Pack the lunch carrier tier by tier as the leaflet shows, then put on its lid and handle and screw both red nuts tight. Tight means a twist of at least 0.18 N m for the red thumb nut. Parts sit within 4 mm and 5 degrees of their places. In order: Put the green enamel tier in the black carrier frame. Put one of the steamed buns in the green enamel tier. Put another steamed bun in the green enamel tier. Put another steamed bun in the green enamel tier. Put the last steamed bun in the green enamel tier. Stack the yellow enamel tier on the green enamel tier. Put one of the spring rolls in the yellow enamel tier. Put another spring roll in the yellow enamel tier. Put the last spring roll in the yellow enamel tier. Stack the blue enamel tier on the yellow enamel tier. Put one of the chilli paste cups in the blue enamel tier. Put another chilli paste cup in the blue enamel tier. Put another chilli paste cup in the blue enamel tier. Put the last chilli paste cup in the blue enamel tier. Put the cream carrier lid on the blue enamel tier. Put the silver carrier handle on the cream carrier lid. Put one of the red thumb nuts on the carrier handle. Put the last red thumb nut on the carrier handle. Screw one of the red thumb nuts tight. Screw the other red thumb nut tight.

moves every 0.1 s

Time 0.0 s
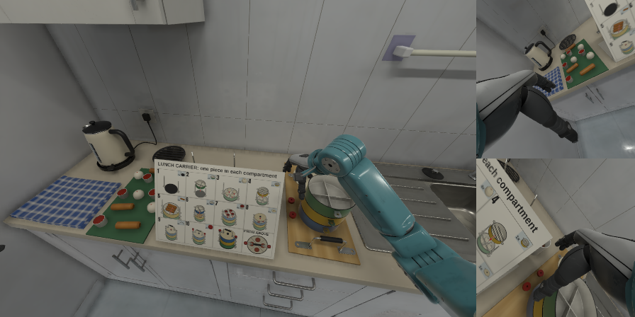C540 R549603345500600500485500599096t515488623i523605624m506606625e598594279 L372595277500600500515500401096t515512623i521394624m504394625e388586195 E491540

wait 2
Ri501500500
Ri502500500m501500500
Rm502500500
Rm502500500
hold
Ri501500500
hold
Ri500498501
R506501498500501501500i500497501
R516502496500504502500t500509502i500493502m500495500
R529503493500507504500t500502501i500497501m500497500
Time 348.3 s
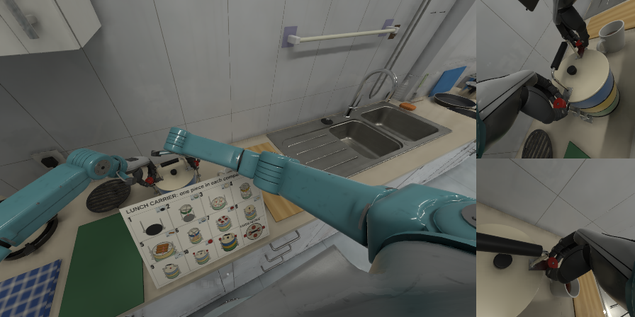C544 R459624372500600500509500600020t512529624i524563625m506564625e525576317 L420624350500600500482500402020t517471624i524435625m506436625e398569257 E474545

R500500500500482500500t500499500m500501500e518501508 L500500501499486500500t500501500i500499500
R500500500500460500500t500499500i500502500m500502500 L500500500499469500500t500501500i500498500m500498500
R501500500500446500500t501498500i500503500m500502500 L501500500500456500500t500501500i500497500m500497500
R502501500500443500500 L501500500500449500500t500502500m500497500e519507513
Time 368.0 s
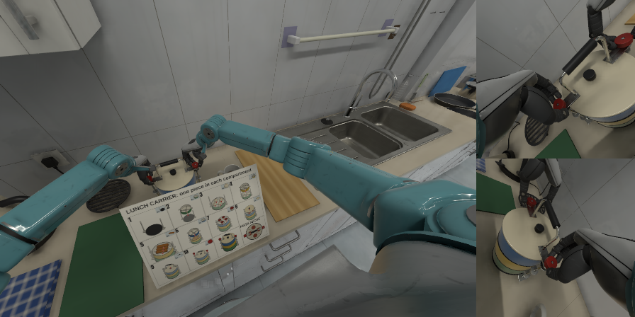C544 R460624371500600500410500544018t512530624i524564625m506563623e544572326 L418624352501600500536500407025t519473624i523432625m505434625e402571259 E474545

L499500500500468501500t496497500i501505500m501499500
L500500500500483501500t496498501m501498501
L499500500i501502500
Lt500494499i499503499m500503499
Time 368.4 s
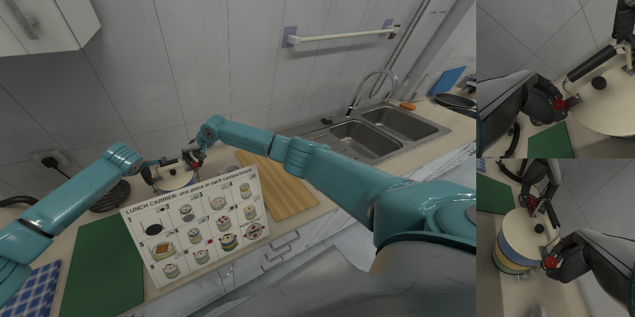C544 R460624371500600500410500544018t512530624i524564625m506563623e544572326 L418624352500600500556500417023t516472624i524435626m506432625e407573262 E474545

L499500500500506500500t502486495i499508497m500508497
L500500500500516500500t502488496i499507498m500506498
L499500500500524500500
L500500500500526500500t501487496i498507498m500505498
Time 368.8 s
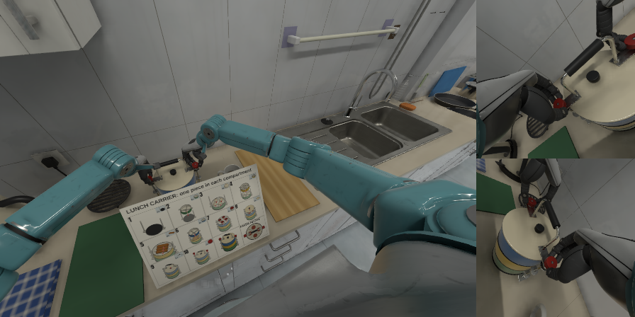C544 R460624371500600500410500544018t512530624i524564625m506563623e544572326 L418624352500600500534500406019t519470623i524436625m506436624e404572260 E474545

L500500500500526500500t499487496e487493494
Re501497502 L500500500500525500500t498484495i499510497m500507498
L499499500500524499500t497484495i499510497
L499499500500523499500t496482494i499511497m500508498
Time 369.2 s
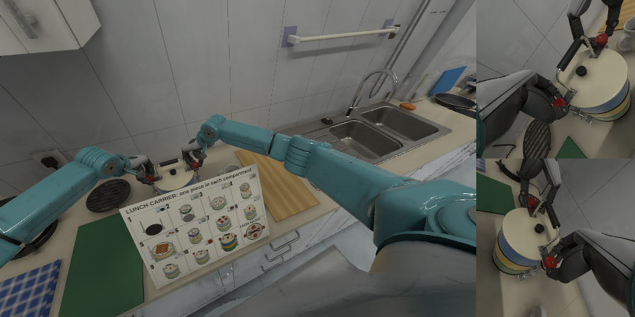C544 R460624371500600500410500544018t512530624i524564625m506563623e544571326 L418624352500600500500500400016t523469623i523437625m506437624e399570258 E474545

L500499500500523500500t495480493i498512496m500508497
L500499500500522500500t493480493
L501499500500517500500
Lt490481493i499513496m500506498
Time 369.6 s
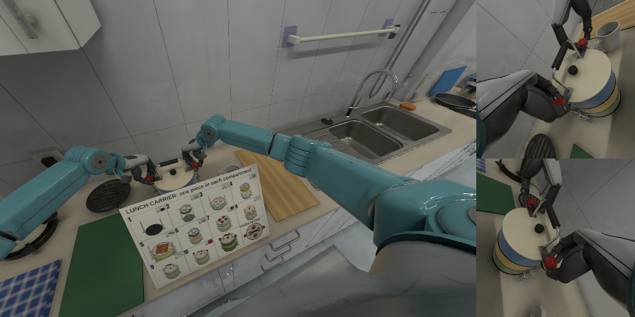C544 R460624371500600500410501544018t512530624i524564625m506563623e544571326 L418624352500600500475500403015t526468623i523436625m506439624e399568259 E474545

hold
Lt488481493m500505498
hold
Rt502510498i499496499m500497499 Lt491486495i499510497m501504498
Rt501503500i500499500m500499500 Lt496495499i500503499m500501499
Rt500499500i500501500m500501500 Lt500501500i500499500m500499500
Ri500502500 Lt500501500i500499500m500499500
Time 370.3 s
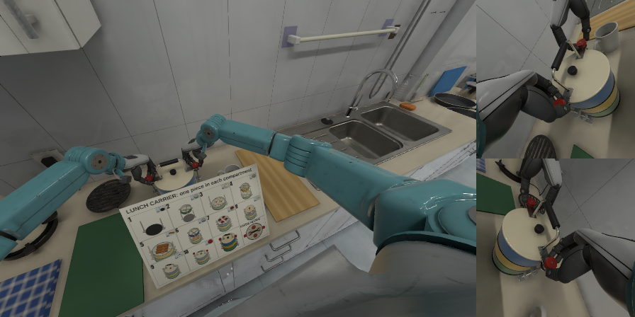C544 R460623371500600500410500544021t511528624i524565625m506563624e544571326 L418623352500600500474500403017t526469623i523435625m505438624e400568259 E474545

Rt500499500i500502500m500502500 Lt500502500i500498500m500498500
Rt500499500i500503500m500503500 Lt499502500i500498500m500498500
Rt501494499i500506500m500507500 Lt497506500i500495500m500493500
Rt503491500i500507500m500508501 Lt493510501i500492500m501489501
Rt503493500 Lt492509501m501490501
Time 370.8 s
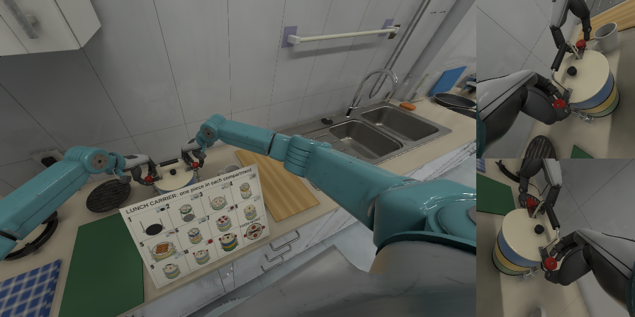C544 R459623371500600500410500544033t512522624i524571625m506570624e544571326 L418623352500600500474500404029t524475624i523430625m505430624e400568259 E474545

Rm500504501 Lt493506501m501495501
Rt501500500i500501500 Lt495502500
Rt501500500 Lt497501500
hold
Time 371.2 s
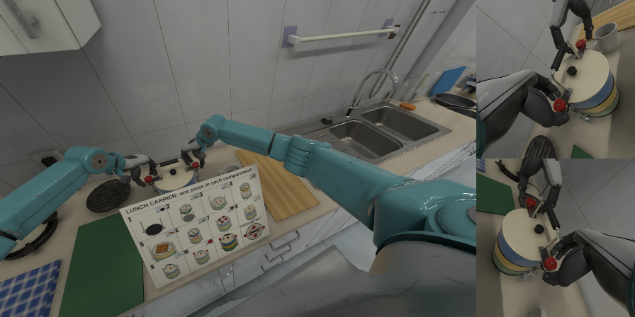C544 R459623371500600500410500544040t514519624i524574625m506574625e544571326 L418623352500600500473500404039t516480624i523426625m506425625e400568259 E474545

hold
R500490500 L500491500
R501479500 L499480499
R504467501500502500500 L497467497500499500500
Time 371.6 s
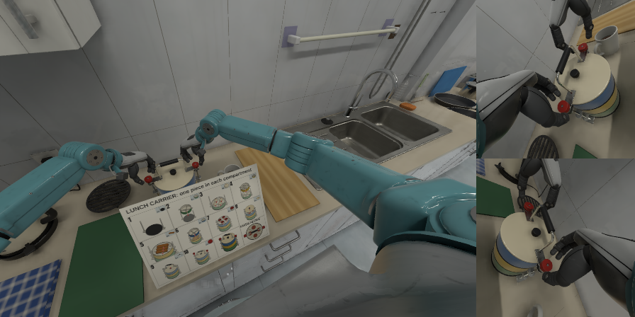C544 R460618371500600500410500544040t515519624i524574625m506574625e545569327 L418618352500600500474500404040t516481624i523426625m506425625e398567258 E474545

R509462500500504500500 L494462494500496500500
R519466501500509500500 L486466487500491500500
R529476502500514500500 L479475480500486500500
R532484502500517500500 L476483477500484499500e478491477
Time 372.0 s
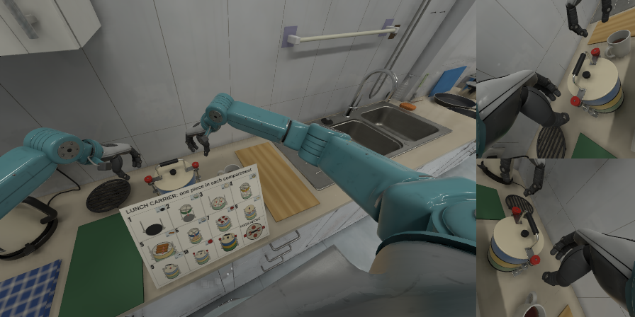C544 R469605371500600500418500557040t515519624i524574625m506574625e553565329 L412605346500600501488500401040t516481624i523426625m506425625e391562253 E474545

R531488501500516500500 L478488479500485499500
R524492501500512500500 L483493483499489500500
R517495501499508500500 L488496488499492500500
R508498501499504500500 L493498494
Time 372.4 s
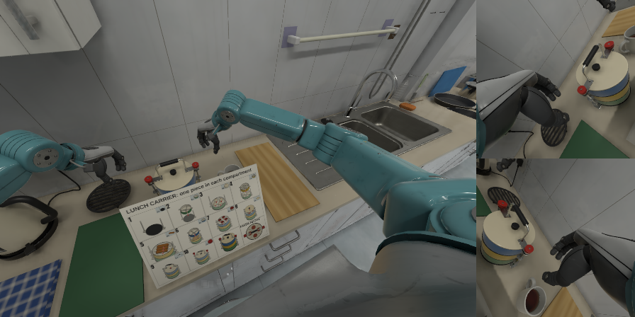C544 R478602372499600500428499570040t515519624i524574625m506574625e562565329 L405602340500600500504500400040t516481624i523426625m506425625e385560246 E474545

hold
R500500500500500499500 L500500500500500500500
hold
hold
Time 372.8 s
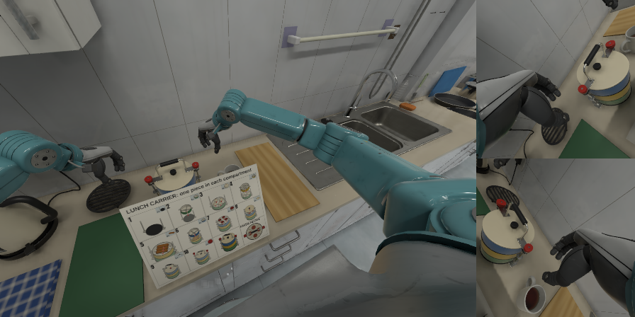C544 R478602372500600500429500570040t515519624i524574625m506574625e563565329 L405602339500600500504500400040t516481624i523426625m506425625e385560245 E474545

hold
hold
hold
hold
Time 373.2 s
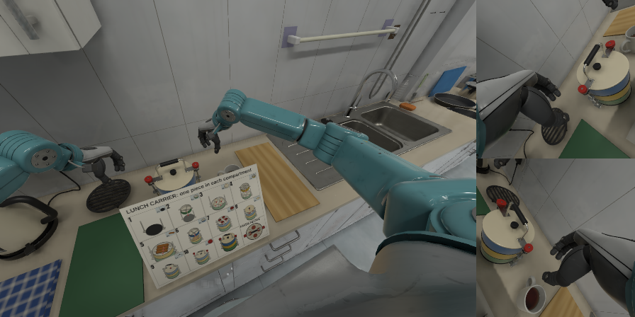C544 R478602372500600500429500570040t515519624i524574625m506574625e563565329 L405602339500600500504500400040t516481624i523426625m506425625e385560245 E474545

hold
hold
hold
hold
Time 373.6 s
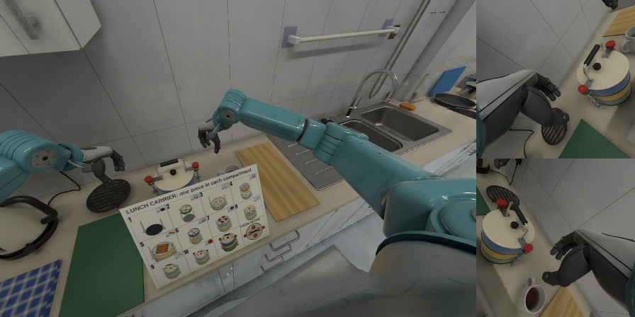C544 R478602372500600500429500570040t515519624i524574625m506574625e563565329 L405602339500600500504500400040t516481624i523426625m506425625e385560245 E474545

done
